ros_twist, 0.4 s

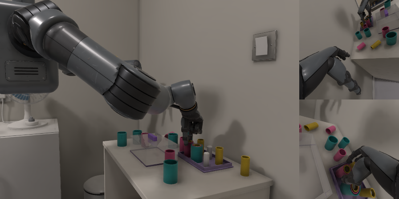R 595 -159 71, 0 -1 -100, 88 48 0, 29, tips 17 14 124, 26 75 125, 6 45 65, -13 42 58. L 659 283 150, -1 1 -100, -50 87 1, 96, tips 17 13 122, 29 -106 123, 6 -107 125, -18 -107 121. Camera 26 -845 319, 49 87 -10, 87 -49 1

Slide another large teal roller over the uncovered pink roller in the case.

right_twist: {linear: {x: -0.037, y: 0.108, z: 0.064}, angular: {x: 0.00, y: 0.00, z: 0.00}}
right_gripper: {position: 0.041}
right_thumb: {thumb_x: 0.001, thumb_y: -0.001, thumb_z: 0.000}
right_index: {index_x: 0.000, index_y: 0.008, index_z: 0.000}
right_middle: {middle_x: 0.000, middle_y: 0.001, middle_z: 0.014}
right_ring: {ring_x: 0.001, ring_y: -0.004, ring_z: 0.014}
left_twist: {linear: {x: 0.000, y: 0.000, z: 0.000}, angular: {x: 0.00, y: 0.00, z: 0.00}}
left_gripper: {position: 0.096}
left_thumb: {thumb_x: 0.000, thumb_y: 0.000, thumb_z: 0.000}
left_index: {index_x: 0.000, index_y: 0.000, index_z: 0.000}
left_middle: {middle_x: 0.000, middle_y: 0.000, middle_z: 0.000}
left_ring: {ring_x: 0.000, ring_y: 0.000, ring_z: 0.000}
